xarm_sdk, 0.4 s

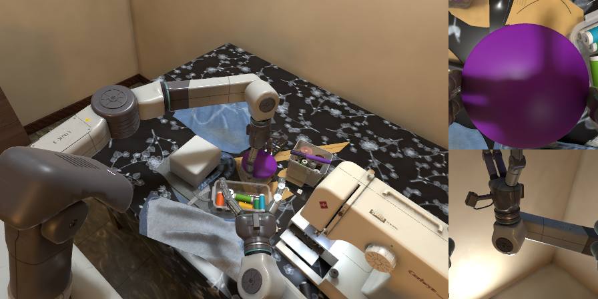R 600 -43 194, 76 65 9, -63 76 -17, 126, tips 0 -75 146, 12 74 147, -12 74 147. L 768 28 82, 1 -17 -98, -98 -18 2, 110, tips 0 66 146, 12 -62 147, -12 -61 147. Camera 190 -212 770, 57 37 -73, 63 -77 10
right.set_servo_cartesian([600.4, -42.5, 194.5, -63.2, 79.0, -22.9])
right.set_gripper_position(850)
right.move_thumb(0.0, -75.4, 145.5)
right.move_index(11.5, 74.0, 146.9)
right.move_middle(-11.5, 73.9, 146.9)
left.set_servo_cartesian([768.3, 28.1, 82.0, 178.6, -10.0, -79.3])
left.set_gripper_position(743)
left.move_thumb(0.0, 65.6, 145.8)
left.move_index(11.5, -62.1, 146.9)
left.move_middle(-11.5, -61.2, 146.7)

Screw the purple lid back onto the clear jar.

right.set_servo_cartesian([600.8, -42.5, 194.5, -63.1, 79.0, -22.8])
right.move_thumb(0.0, -75.2, 145.6)
right.move_index(11.5, 73.6, 147.0)
right.move_middle(-11.5, 73.8, 146.9)
left.set_servo_cartesian([768.3, 28.2, 74.3, 178.7, -10.0, -79.3])
left.set_gripper_position(641)
left.move_thumb(0.0, 46.6, 148.8)
left.move_index(11.5, -45.2, 148.9)
left.move_middle(-11.5, -47.2, 148.7)
